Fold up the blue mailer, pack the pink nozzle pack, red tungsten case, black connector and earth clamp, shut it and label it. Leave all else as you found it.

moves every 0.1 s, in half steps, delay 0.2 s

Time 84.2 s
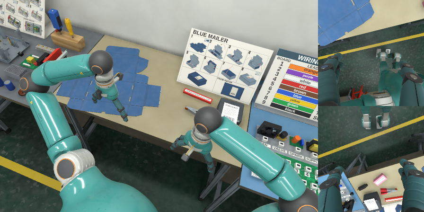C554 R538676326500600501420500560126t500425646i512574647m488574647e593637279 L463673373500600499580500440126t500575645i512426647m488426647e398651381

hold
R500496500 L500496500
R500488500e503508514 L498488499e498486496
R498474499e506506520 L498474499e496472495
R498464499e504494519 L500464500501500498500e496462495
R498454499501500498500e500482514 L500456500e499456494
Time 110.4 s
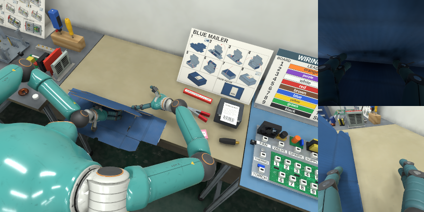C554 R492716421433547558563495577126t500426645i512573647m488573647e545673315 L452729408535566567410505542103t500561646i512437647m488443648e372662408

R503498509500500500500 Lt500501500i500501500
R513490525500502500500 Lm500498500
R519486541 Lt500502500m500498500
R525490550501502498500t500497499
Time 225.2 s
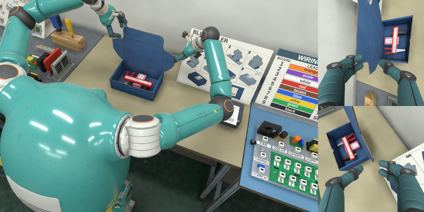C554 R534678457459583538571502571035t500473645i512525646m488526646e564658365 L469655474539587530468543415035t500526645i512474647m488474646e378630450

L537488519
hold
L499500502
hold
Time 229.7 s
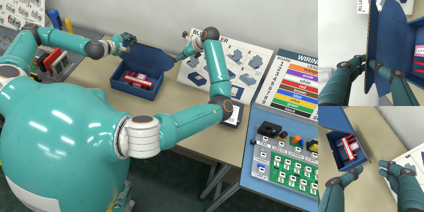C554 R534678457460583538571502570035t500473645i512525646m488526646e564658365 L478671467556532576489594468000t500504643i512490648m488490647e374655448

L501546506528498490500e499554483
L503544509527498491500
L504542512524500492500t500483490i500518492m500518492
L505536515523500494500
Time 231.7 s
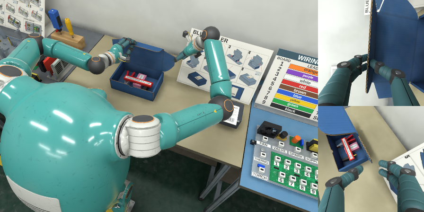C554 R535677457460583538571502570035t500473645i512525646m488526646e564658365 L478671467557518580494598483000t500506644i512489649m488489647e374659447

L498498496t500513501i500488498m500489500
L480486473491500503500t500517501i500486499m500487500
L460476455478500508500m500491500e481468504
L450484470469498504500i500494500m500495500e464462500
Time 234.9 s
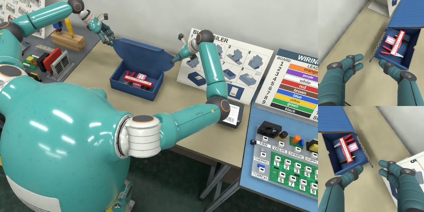C554 R530685461460583540570499572035t500473645i512525646m488526646e561662367 L449687491556582505508501400035t500527645i512474647m488475647e356647444

R493506503502522501500t500506498i500495499m500496499e508502488 L507508497500478500500t500493498i500506498m500506498
R497500498500528500500t500502500i500498500m500498500 L502500497501474498500t500498500i500503499m500503500
R497498498500528500500t500504500i500495500m500496500 L502500497501472498500t500499500i500502500m500502500
R496500500500528500500t500502501i500496501m500497501 L501500498500472500500t500489497i500510498m500509498e491486499
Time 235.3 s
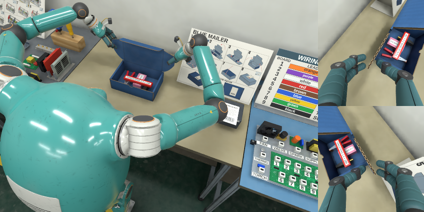C554 R527688462465582545577498564021t500481645i512519646m488519646e562663366 L452690491555582512518502402019t500519645i512482646m488482646e355648444

R497502501500526500500t500504500m500496500 L501500498500474500500t500498500i500502500m500502500
R500500500500516500500t500504499i500496499m500496499 Lt500498499i500502499m500503499
Rt500513495i500490496m500490496 L501498498500496500500t500493497i500505498m500508497
R500500500t500519491i500485493m500484494 Lt500485493i500512495m500514494
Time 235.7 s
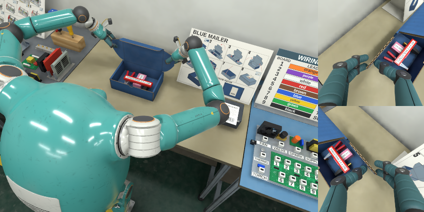C554 R527688462475582551588498547015t500484645i512515647m488517647e562664364 L452690491552582523537502407013t500516644i512486646m488485646e354646444

Rt500513494i500491496m500489495 Lt500481491i500515494m500517493
Rt500515492i500491496m500484493 Lt500482491i500512494m500517492
R501498498502502501500t500516491i500492496m500482491 L498498499500498500500t500483491i500509496m500520491
R498498492502508501500t500518491i500490496m500480492 L497498493500490500500t500483491
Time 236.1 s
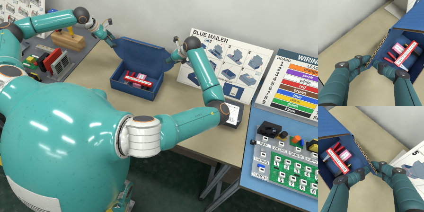C554 R527688462475582551588498547001t500491642i512505642m488513645e562664364 L452691491552582522537502407000t500509642i512496642m488488645e354646444

R493498486500514500500i500490496 L494498487498484499500i500509496
R489500481500524500500 L495500478499476497500
R485500479500530500500t500519490i500489495m500480491 L497502475501470498500t500482491
R484500480499528502500 L499500476500472500500i500509496m500520491
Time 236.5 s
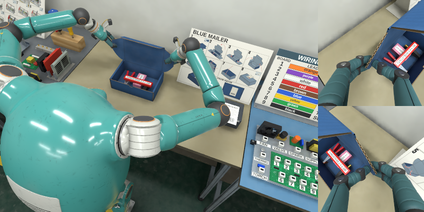C554 R526688460478582553592498540000t500492643i512504643m488512645e563665362 L451690489551582526544501410000t500509642i512497642m488488645e352646443

R485500486499522502500 L503500481498476499500
R486500489500520500500 L504500483498478499500
R485500490500520500500i500488494m500480491 L505500482498482499500i500511495m500521491
R478500490500514500500 L510500478500488500500
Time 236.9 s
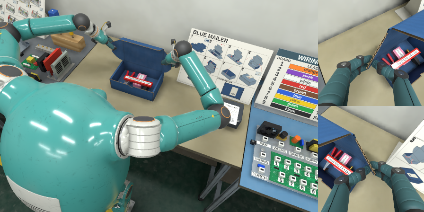C554 R523688457488582556598499522000t500492643i512504643m488512645e563666362 L451690484545582536561501421000t500509642i512497642m488488645e353646443

R470500488500506500500 L516500472500494500500
R465500492t500519490i500486493 L520500473
R464500496i500484492m500484493 L524500475t500481490i500514493m500516493
R467500500i500483491m500487494 L526500479m500513494
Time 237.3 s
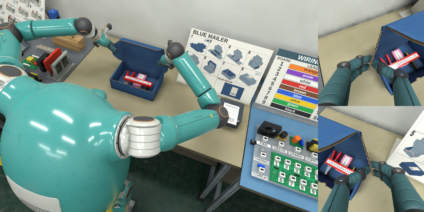C554 R518688454494582557599498513000t500492643i512505643m488508644e561668363 L453690480542582539567501426000t500509643i512496643m488493644e355647444

R469500504 L527502484i500517492m500511495
R470500507i500479490m500491496 L526502489e522498507
R474502507 L524502489i500521490m500509496
R480502506i500479491 L519502493i500520491m500508497
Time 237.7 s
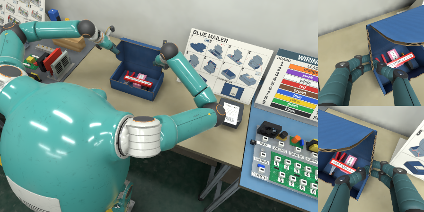C554 R513688454495582557599498512000t500492644i512510644m488505644e559668366 L457690476542582540568501426000t500509643i512491644m488496643e358647445

hold
R483504504499494502500 L513504494
Ri500477489m500492496
R486504503
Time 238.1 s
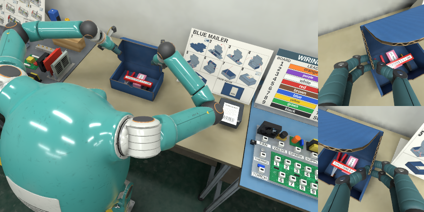C554 R512688455496582557599498510000t500493644i512512645m488505644e558668367 L459690476541582541569502427000t500508643i512489644m488496644e360647445

Rt500517490m500493497 Lt500483490m500507496
R487504501502492501500t500516491i500477491m500495498 L510506492501506498500t500484491i500521490m500505497
R485506497506492499500t500515492i500478491 L509508489505506496500t500485492i500520491m500504498
R483512489513492494500t500514492m500496498 L506514483512506496500
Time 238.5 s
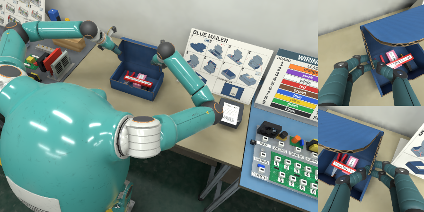C554 R512688455496581558599498510000t500493644i512513645m488505644e558669367 L459690476541581541569502428000t500508643i512489644m488496644e359647445

R482518484520492491500 L504518476520506494500t500487493m500503499
R481522478524494492500t500513493i500478491m500497499e511528462 L501524469525506490500
R479526477528494490500e508532455 L501528469528506490500
R479530477529492488500e503540452 L500532471530506491500i500520491m500502499
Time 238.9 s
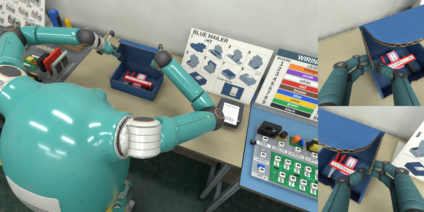C554 R510691451501571571599490509000t500493644i512513645m488506644e560673361 L457693471546570554569510429000t500508643i512488644m488495644e356652443

R481532478529492488500e498546448 L501534472531506489500
R481536478531494489500e493552445 L501538472531506489500e484574470
R481538481532494487500e486552444 L504538476531506489500t500488494m500502500e484586461
R484538485530494486500 L503538481530506491500e484592451
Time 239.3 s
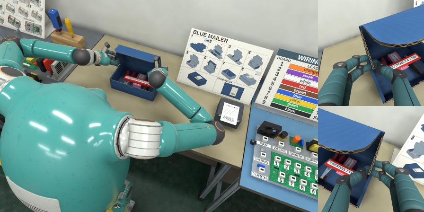C554 R509695446505554584598481507000t500493644i512513645m488506645e560683349 L456697467551554567570520432000t500508643i512488644m488495644e351664438

R484538487528494487500t500512493i500478490m500498499 L504538483529506492500e485590445
R485538490524494489500 L504538486529504492500e488582442
R485536493521494490500 L505536492526504493500e490572441
R487530494518494490500 L506530494522504495500e493552452
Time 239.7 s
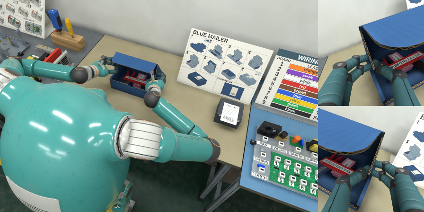C554 R507701443509534594596472501000t500493644i512513645m488506645e556693337 L454704463554534577572528437000t500508644i512488644m488495644e348683427

R488526497515494491500i500477489 L506526494517504496500t500491496i500516494m500501500
R488518500m500499500 L508518495510504499500t500497498i500506498
R490512501 Lt500501500i500499500m500499500
Lt500502500i500498500m500498500
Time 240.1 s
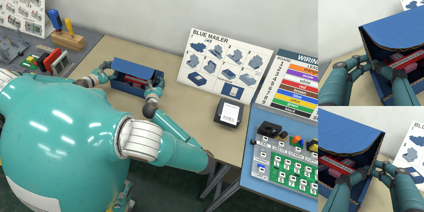C554 R507705442510521597594467498000t500492644i512513645m488506645e552699330 L454707462556521580573533440000t500509644i512487644m488495645e346691419

L504506500t500503500i500498500m500496500
R492508502498496496500 Lt500504500i500497500m500495500
L498504499500504504500t500509501i500492502m500488501
L486502481496510509500t500508501i500490502
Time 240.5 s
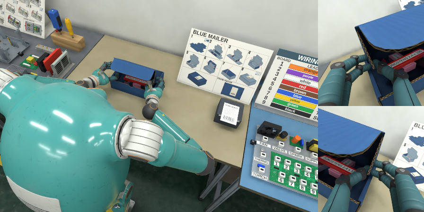C554 R507705442510521597594467498000t500492644i512513645m488506645e552699330 L455708461557521580572533440007t500512644i512484644m488492645e347691419

L473498464494516517500t500507501i500490502m500491501
R492508502497496498500 L465496458492520523500i500496501m500495501
Ri500476489m500501500 L459494464490520522500i500502501e451426516
L453490481491520521500i500506500e446406517
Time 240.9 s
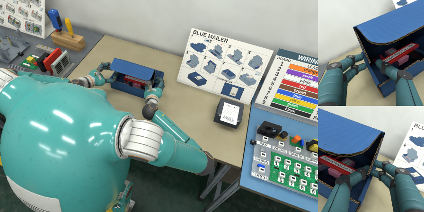C554 R507705442509521597594467498000t500492644i512513645m488506645e552699330 L450707455562531573562538431026t500520645i512473646m488481646e339684420

L447488501491520521500
Rt500511494i500477489m500490494 L444488514490520522500
L447484516490520522500t500505500i500497500m500495500
Rt500512494m500493496 L470476514488518523500t500514500i500488500m500486500
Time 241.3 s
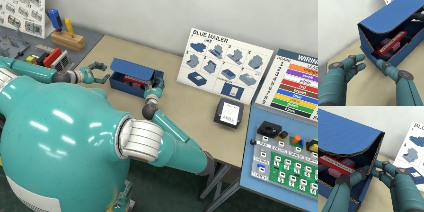C554 R506705442509521597594467498000t500492644i512513645m488505644e552699330 L439705453565545561545542421025t500521645i512479646m488480646e328661422

Ri500474487m500495498 L495468511484518528500t500521500i500480500m500479500
R494506501 L508464510483518530500t500520500i500480500m500479500
L508464510482516531500
Rt500513493i500476488m500496498 L508464510480516530500
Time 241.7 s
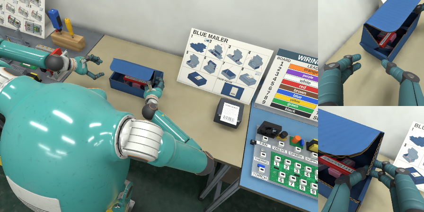C554 R506705442509521597594467498000t500491644i512512644m488503643e552699330 L436699456562563547525540412060t500540646i512462647m488462647e327640426

L509462508482516529500i500497500
L510464507482516529500
L513468506480516530500t500501500
L518470505482518531500e557470537
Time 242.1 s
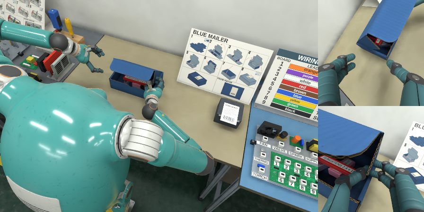C554 R506705442509521597594467498000t500491644i512512644m488503643e552699330 L438691458551580531506532405073t500546645i512456647m488455646e335629432

L526472505482518531500
L544472502482516529500
L560474499482516529500
L569476497482516529500
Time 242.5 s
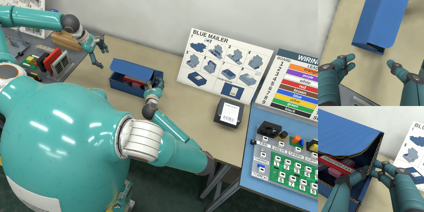C554 R506705442509521597594467498000t500491644i512512644m488503643e552699330 L446684458533594511486516402074t500546645i512455647m488455646e349624441

L574480496483516530500
Ri500475488m500497499 L577484495483516530500
L578484493483514530500
L577484495483514530500
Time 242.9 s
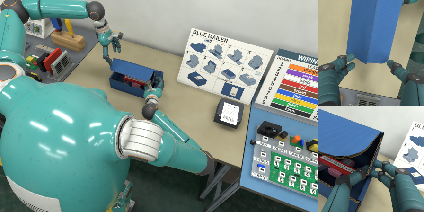C554 R506705442509521597594467498000t500491644i512512644m488503643e552699330 L460680456514599497474501404074t500546645i512455647m488455646e377622449

Ri500476488 L573486495483514527500e635490487
L545492496490510515500e584492485
hold
Ri500475487m500498499
